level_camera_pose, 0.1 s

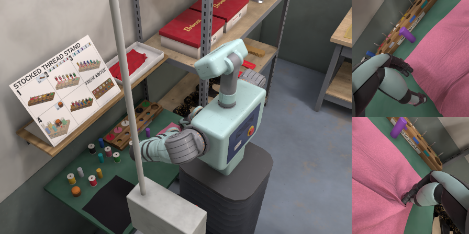R 14 1526 1414, 1 100 0, -81 1 59, 0, tips 7 46 101, 16 31 101, 3 54 106. L -106 1507 1254, 4 100 -3, 81 -5 -59, 53, tips 13 -6 105, 17 -72 106, 3 -72 106. Base. Camera 1544, -2 71 71, 100 2 0
R504881604501600500419501559000t500500500i500500500m500500500 L474877564504600497581495441053t500500500i500500500m500500500 B500500500

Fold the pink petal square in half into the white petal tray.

R503882604t510522488i498490494m501488495 L475876564505600497582494443054
